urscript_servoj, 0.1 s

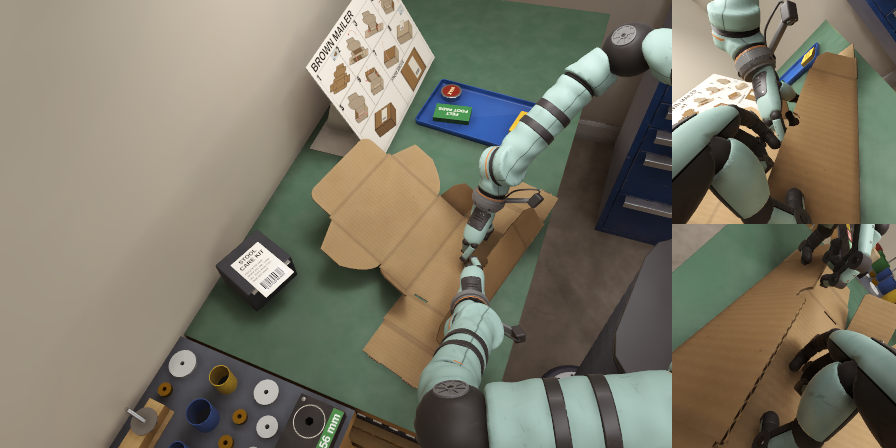R joints 74 37 -98 85 104 -33 -16, 446 -49 4, -2 -11 -99, 18 98 -11, 30, tips 13 11 90, 12 71 92, 6 37 62. L joints 76 52 -113 108 127 20 -57, 410 63 49, 15 -31 -94, -44 83 -34, 28, tips 10 -12 90, 13 -68 92, 5 -37 62. Torso joints 336. Base. Camera 247 565 996, 41 -43 -81, -83 -54 -13
servoj([1.2845, 0.6520, -1.7180, 1.4760, 1.8081, -0.5816, -0.2839]) # right
rq_move(159) # right
set_thumb([0.013, 0.011, 0.090]) # right
set_index([0.012, 0.071, 0.092]) # right
set_middle([0.006, 0.037, 0.062]) # right
servoj([1.3333, 0.9036, -1.9808, 1.8927, 2.2089, 0.3573, -0.9951]) # left
rq_move(168) # left
set_thumb([0.010, -0.012, 0.090]) # left
set_index([0.013, -0.068, 0.092]) # left
set_middle([0.005, -0.037, 0.062]) # left
set_torso([0.336])
set_base([0.000, 0.000, 0.0000])

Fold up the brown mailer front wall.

servoj([1.2806, 0.6328, -1.7366, 1.4555, 1.8041, -0.5991, -0.2786]) # right
rq_move(157) # right
set_index([0.012, 0.071, 0.097]) # right
servoj([1.3639, 0.9308, -2.0382, 1.9992, 2.2179, 0.4511, -1.0648]) # left
rq_move(166) # left
set_thumb([0.009, -0.011, 0.090]) # left
set_index([0.012, -0.068, 0.091]) # left
set_base([0.000, 0.000, -0.0006])
